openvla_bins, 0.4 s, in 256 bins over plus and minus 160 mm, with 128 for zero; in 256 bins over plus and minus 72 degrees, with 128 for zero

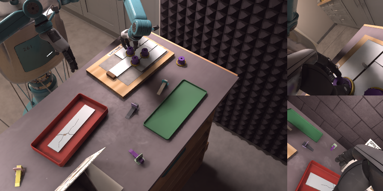R -302 -138 1239, 3 62 79, 69 55 -46, 96, tips 15 -12 123, 21 106 124, 4 106 125. L -64 -228 1531, 3 62 79, 70 55 -46, 23, tips 25 -29 124, 24 -67 125, 5 -66 126. Base. Camera 1130, -3 -62 -79

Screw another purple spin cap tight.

128 128 128 128 128 128 255 128 128 128 128 128 128 128 128 128 154 123 114 127 113 109 142 122 140 129 128 117 128 129 115 127 128 128 128
